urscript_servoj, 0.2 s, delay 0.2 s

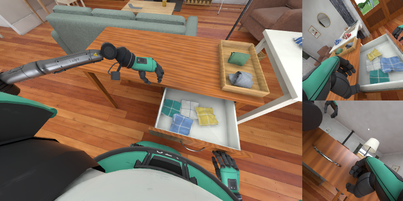R joints 23 64 -118 97 87 95 -34, 201 -276 677, 75 15 -65, 63 15 76, 23, tips 15 27 124, 21 66 125, 4 65 125, -13 67 122, -28 68 109. L joints 57 68 -63 121 -83 40 148, 424 99 904, 8 -25 -96, -33 91 -26, 32, tips 15 -23 124, 21 -70 126, 4 -70 125, -12 -71 122, -28 -73 109. Torso joints 243. Base. Head 15 54. Camera 122 19 1277, 46 15 -87, 26 -97 -3
servoj([0.3990, 1.1198, -2.0617, 1.6981, 1.5125, 1.6662, -0.5850]) # right
rq_move(194) # right
set_thumb([0.015, 0.027, 0.124]) # right
set_index([0.021, 0.066, 0.125]) # right
set_middle([0.004, 0.065, 0.125]) # right
set_ring([-0.013, 0.067, 0.122]) # right
set_little([-0.028, 0.068, 0.109]) # right
servoj([0.9980, 1.1839, -1.1057, 2.1175, -1.4456, 0.7031, 2.5876]) # left
rq_move(170) # left
set_thumb([0.015, -0.023, 0.124]) # left
set_index([0.021, -0.070, 0.126]) # left
set_middle([0.004, -0.070, 0.125]) # left
set_ring([-0.012, -0.071, 0.122]) # left
set_little([-0.028, -0.073, 0.109]) # left
set_torso([0.243])
set_base([0.000, 0.000, 0.0000])
set_head([0.2627, 0.9424])

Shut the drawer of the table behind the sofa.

servoj([0.4242, 1.1277, -2.0415, 1.7029, 1.5248, 1.6259, -0.5757]) # right
rq_move(192) # right
set_thumb([0.015, 0.028, 0.124]) # right
set_middle([0.004, 0.067, 0.126]) # right
set_little([-0.027, 0.068, 0.109]) # right
servoj([0.9984, 1.1827, -1.1059, 2.1167, -1.4459, 0.7037, 2.5879]) # left
rq_move(171) # left
set_little([-0.027, -0.073, 0.109]) # left
set_base([0.000, 0.000, 0.0002])
